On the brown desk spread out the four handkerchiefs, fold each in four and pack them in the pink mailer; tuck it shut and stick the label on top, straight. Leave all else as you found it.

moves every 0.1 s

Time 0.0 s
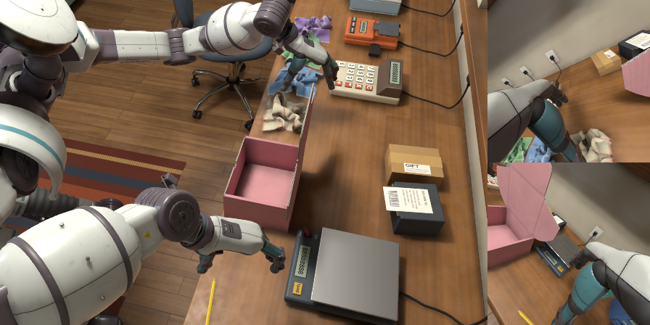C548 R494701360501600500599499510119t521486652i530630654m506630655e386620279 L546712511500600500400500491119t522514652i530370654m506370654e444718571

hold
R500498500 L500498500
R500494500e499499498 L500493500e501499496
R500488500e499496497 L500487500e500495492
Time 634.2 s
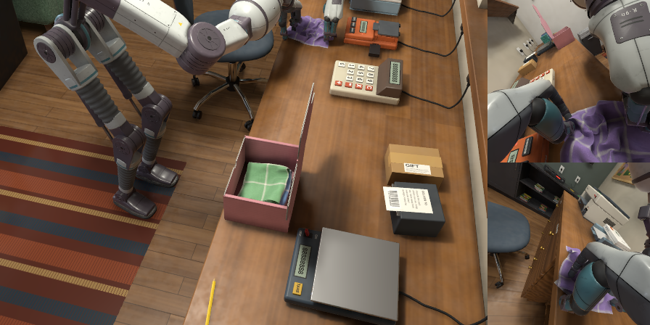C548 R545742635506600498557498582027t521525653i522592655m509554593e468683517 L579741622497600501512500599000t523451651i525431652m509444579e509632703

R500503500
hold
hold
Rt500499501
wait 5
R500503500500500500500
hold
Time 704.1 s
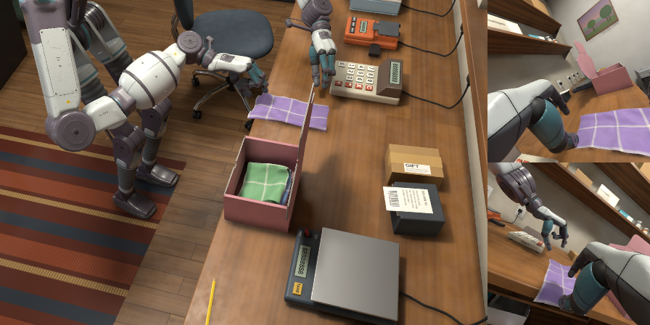C548 R509735534553583484575445464029t521524654i522592655m509554593e376721476 L558727534500584445476553581028t521476653i522408655m509446593e518650681

R491506469504488495500 L473487507498484502500
R492507472505489495500 L471489507498484501500
R493509477505489495500 L470493507498484502500
R495508483504491496500e482478474 L470497507497485502500e469533521
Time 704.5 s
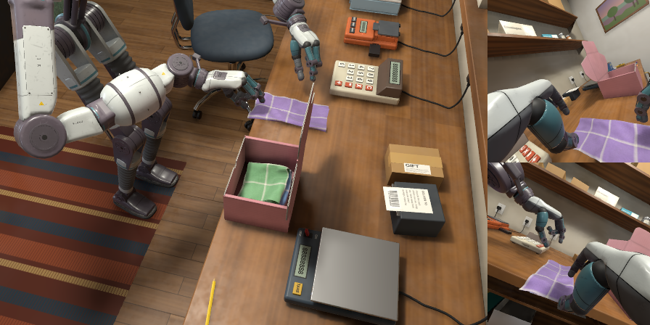C548 R506737524561580498576441473030t521523653i522593655m509554593e363710460 L547722537510583445457554572028t521476653i522408655m509446593e508658693

R497508488502493497500 L469502506496485502500e469535516
R499507491502495497500 L468504504495485502500
R499507493502495497500 L466506502495485503500
R499506495502495497500 L467508501496485503500
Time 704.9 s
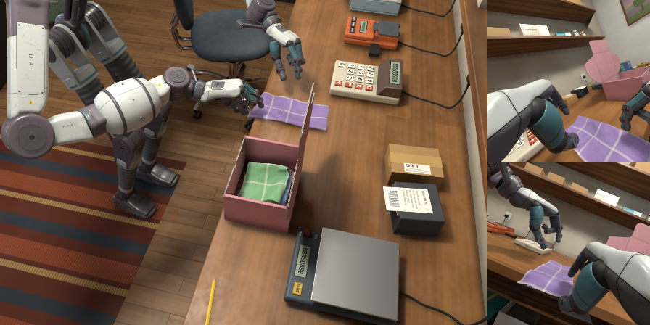C548 R505740521564577505576439478030t521523653i522593655m509554593e358704454 L533723539519580443440555558028t521476653i522408655m509446593e495673698

R499506495502495497500 L467509499496485502500t500501500i500499500e473536497
R500506497501497497500 L468511499495486501500e473535495
R501505499500499497500 L469514498495488500500e471535494
R501506500499500497500 L469519499496490499500
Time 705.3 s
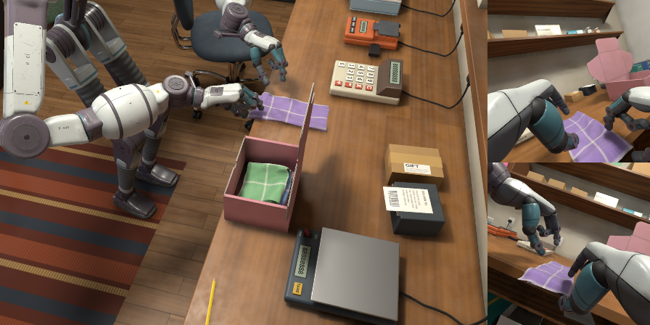C548 R505742520567574509574436480030t521523653i522593655m509554593e356704454 L521728539528577442429557541029t521476653i522407655m509446593e484687698

R501506500499500496500 L470521498496491499500
R502506500499500496500 L472525497496491499500
R502507499499500496500 L477527496496490498500e466534487
R503508499499500496500 L485529495496490496500e468532484
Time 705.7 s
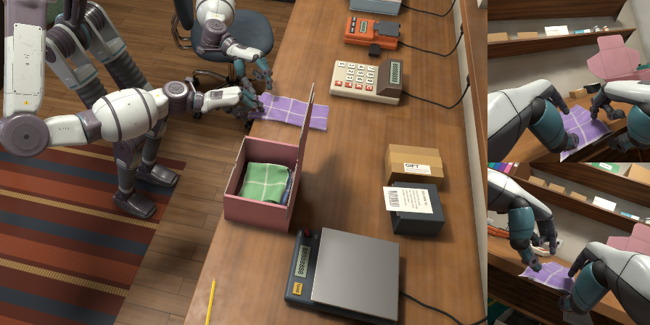C548 R506745519571570508570431481030t521523653i522593655m509554593e354707457 L511738539538572442426561528029t521476653i522407655m509446593e470701694

R503509499499500496500 L492529494496492494500e470530482
R504508499499500497500 L499527494496494492500e475525483
R503506500500500498500 L503524495497495491500e482518485
R503503500 L504517497498497493500
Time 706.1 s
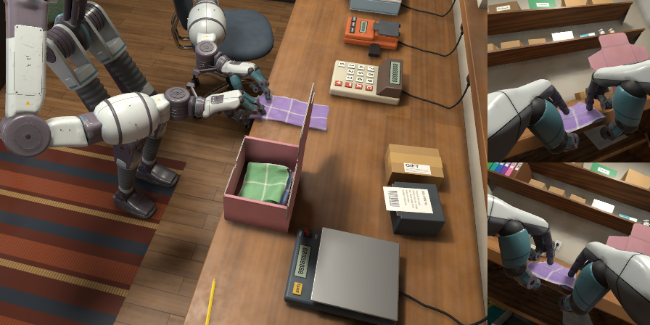C548 R508748519573568507568429482030t521523653i522593655m509554593e353709461 L511748536550564443431570518030t521476653i522407655m509446593e459711687

R501502500500500499500 L503512499499499496500
hold
hold
hold
hold
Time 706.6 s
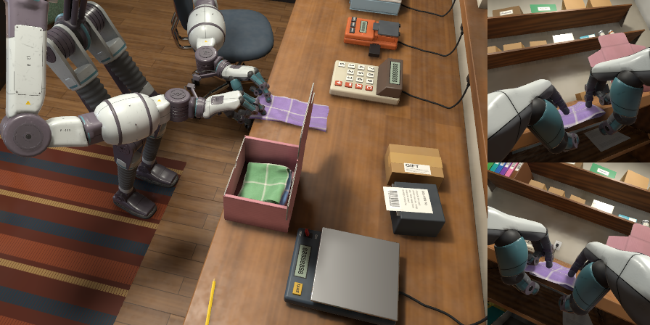C548 R508748519574567507567428482030t521523653i522593655m509554593e353710462 L512750536552563442433572517030t521476653i522407655m509446593e458713686

hold
R500501500 L500501500
R500502500 L500502500
R500503500 L500503500
R500503500 L500503500
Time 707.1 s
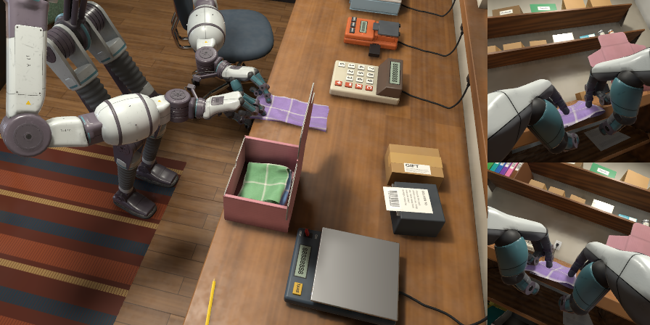C548 R508749519574567507567428482030t521523653i522593655m509554593e353710462 L512751536552563442433572517030t521476653i522407655m509446593e458713685

R500503500 L500503500
R500500500 L500500500
hold
Li500502500
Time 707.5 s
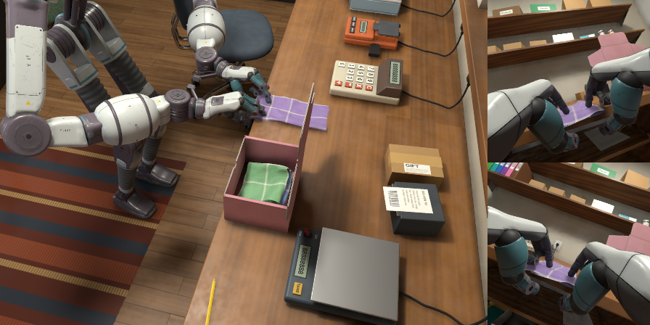C548 R508749519574567507567428482030t521523653i522593655m509554593e352710462 L511751536552563442433572517030t521476653i522406655m509446593e457713685

hold
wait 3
R500501500
R500502500
R500502500 Li499502499
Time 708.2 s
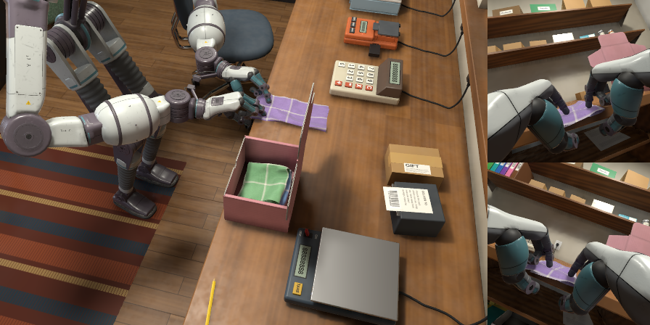C548 R508749519574567507567428482030t521523653i522594655m509554593e352710462 L511751536552563442433572517030t521477653i522407655m509446593e457713685

R500500500
hold
Ri499498500
hold
Ri500498499 L500500500i499501500
Ri500498499
Rt500503500i500496500 Lt500498500i500501500
R499499500t500505500 L500498500t500496500i500504500
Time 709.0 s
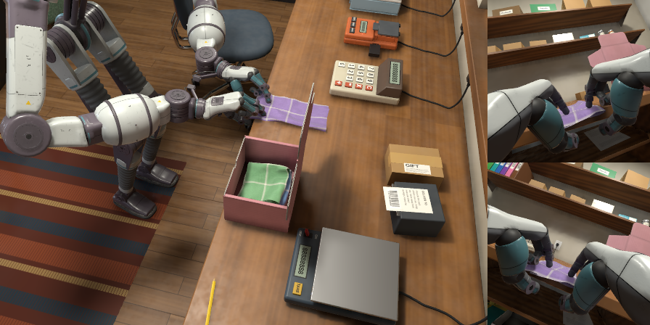C548 R508749519574567507567428482028t521525653i522592655m509554593e352710462 L511751536552563442433572518029t521476653i522408654m509446593e457713685

R498498500t500505500i500496500 L500497500t500496500
R498498500t500505500i501494500 L500497500t500496500i500504500
R499498500t500504500i501494500 L500497500t500497500i500504500
R500498500t500504500i501494500 L500497500t500497500
